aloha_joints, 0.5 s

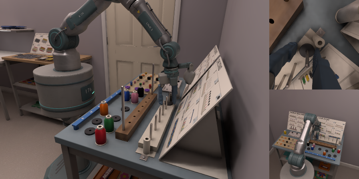R joints 7 50 88 5 35 60, 676 -63 39, 12 4 -99, 93 33 13, 49. Torso joints 236. Base. Camera 716 -834 395, -27 89 -37, 95 30 1
[0.117, 0.876, 1.540, 0.092, 0.604, 1.039, 0.54, 0.236, 0.000, 0.000, 0.000]

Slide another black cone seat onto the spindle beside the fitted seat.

[0.116, 0.799, 1.531, 0.083, 0.691, 1.052, 0.58, 0.236, 0.000, 0.000, 0.000]
